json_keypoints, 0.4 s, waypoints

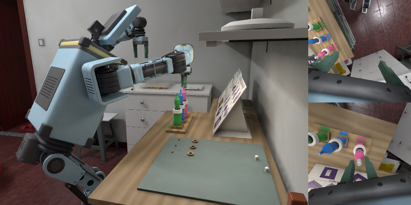R 635 -124 217, 0 0 -100, 45 89 0, 28. L 484 120 403, 0 0 -100, 0 100 0, 110. Base. Camera -384 -1179 476, 58 78 -24, 80 -60 -3
{"right": {"points": [634.8, -123.7, 337.3, 623.9, -145.0, 217.3, 645.2, -102.5, 217.3]}, "left": {"points": [484.1, 119.7, 522.7, 483.8, 184.6, 402.6, 484.2, 54.6, 402.7]}, "base": [0.0, 0.0, 0.000]}

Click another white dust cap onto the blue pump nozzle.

{"right": {"points": [623.6, -145.8, 358.8, 612.7, -167.0, 238.8, 634.1, -124.5, 238.8]}, "left": {"points": [484.1, 119.7, 522.6, 483.9, 184.6, 402.5, 484.2, 54.6, 402.6]}, "base": [0.0, 0.1, 0.000]}
